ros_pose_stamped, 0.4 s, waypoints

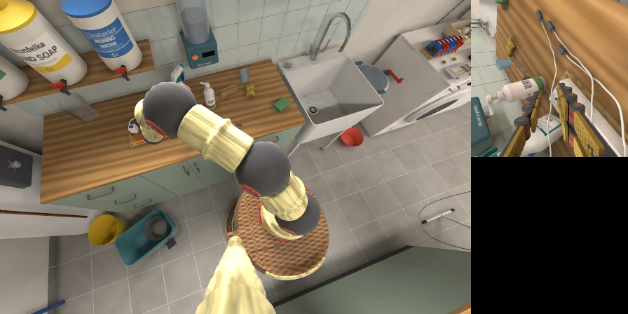R 598 301 140, 55 -52 -65, -45 47 -76, 26. Camera 33 187 977, 35 -8 -93, -20 -98 1
pose: {position: {x: 0.5978, y: 0.3009, z: 0.1395}, orientation: {x: -0.348, y: 0.839, z: -0.381, w: 0.172}}
gripper: {position: 0.0258}

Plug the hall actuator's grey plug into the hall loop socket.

pose: {position: {x: 0.6018, y: 0.2542, z: 0.1380}, orientation: {x: -0.132, y: 0.917, z: -0.335, w: 0.170}}
